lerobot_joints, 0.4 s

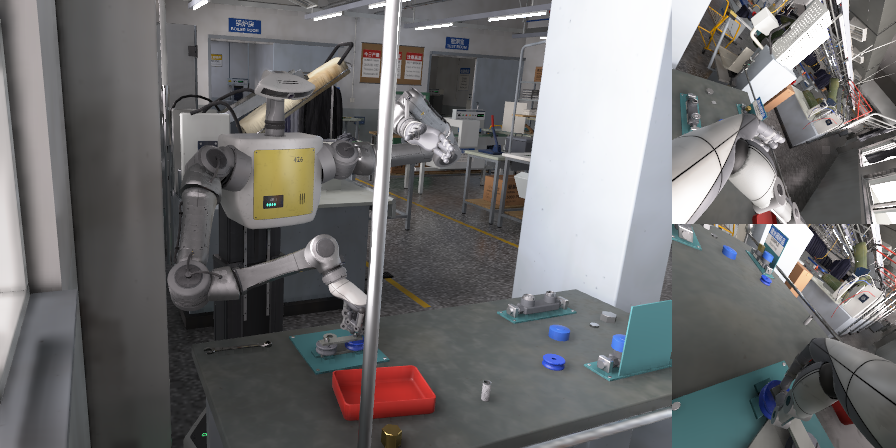R joints 39 32 -59 119 20 -83 56, 568 -40 48, 0 -1 -100, 93 37 -1, 0, tips 18 39 122, 19 62 123, 7 47 75, -11 44 66. L joints 48 86 2 139 -113 79 -23, 503 232 523, 70 -70 -15, -64 -70 31, 104, tips 9 10 133, 25 -112 135, 7 -113 135, -11 -113 131. Torso joints 773. Camera 1575 -855 678, -78 57 -25, 58 81 4
{"right_j1.pos": 38.9, "right_j2.pos": 32.3, "right_j3.pos": -58.9, "right_j4.pos": 118.9, "right_j5.pos": 20.4, "right_j6.pos": -82.7, "right_j7.pos": 55.7, "right_grip.pos": 0, "right_thumb_x.pos": 17.8, "right_thumb_y.pos": 39.1, "right_thumb_z.pos": 122.4, "right_index_x.pos": 19.1, "right_index_y.pos": 62.4, "right_index_z.pos": 123.3, "right_middle_x.pos": 6.9, "right_middle_y.pos": 47.4, "right_middle_z.pos": 74.6, "right_ring_x.pos": -10.7, "right_ring_y.pos": 43.7, "right_ring_z.pos": 66.3, "left_j1.pos": 48.0, "left_j2.pos": 86.2, "left_j3.pos": 1.8, "left_j4.pos": 138.8, "left_j5.pos": -112.9, "left_j6.pos": 78.7, "left_j7.pos": -23.3, "left_grip.pos": 100, "left_thumb_x.pos": 8.8, "left_thumb_y.pos": 9.9, "left_thumb_z.pos": 133.1, "left_index_x.pos": 24.9, "left_index_y.pos": -112.5, "left_index_z.pos": 134.8, "left_middle_x.pos": 6.5, "left_middle_y.pos": -112.5, "left_middle_z.pos": 135.3, "left_ring_x.pos": -11.4, "left_ring_y.pos": -113.3, "left_ring_z.pos": 131.3, "t1.pos": 773.3}

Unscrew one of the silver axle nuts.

{"right_j1.pos": 50.6, "right_j2.pos": 44.2, "right_j3.pos": -63.7, "right_j4.pos": 113.8, "right_j5.pos": 62.0, "right_j6.pos": -54.7, "right_j7.pos": 4.1, "right_grip.pos": 0, "right_thumb_x.pos": 18.8, "right_thumb_y.pos": 49.2, "right_thumb_z.pos": 118.5, "right_index_x.pos": 20.2, "right_index_y.pos": 54.5, "right_index_z.pos": 119.2, "right_middle_x.pos": 7.0, "right_middle_y.pos": 47.4, "right_middle_z.pos": 69.7, "right_ring_x.pos": -10.7, "right_ring_y.pos": 45.5, "right_ring_z.pos": 61.8, "left_j1.pos": 47.7, "left_j2.pos": 86.3, "left_j3.pos": 2.0, "left_j4.pos": 138.8, "left_j5.pos": -113.0, "left_j6.pos": 78.6, "left_j7.pos": -23.3, "left_grip.pos": 100, "left_thumb_x.pos": 8.8, "left_thumb_y.pos": 9.9, "left_thumb_z.pos": 133.1, "left_index_x.pos": 24.9, "left_index_y.pos": -112.5, "left_index_z.pos": 134.8, "left_middle_x.pos": 6.5, "left_middle_y.pos": -112.5, "left_middle_z.pos": 135.3, "left_ring_x.pos": -11.4, "left_ring_y.pos": -113.3, "left_ring_z.pos": 131.3, "t1.pos": 773.5}
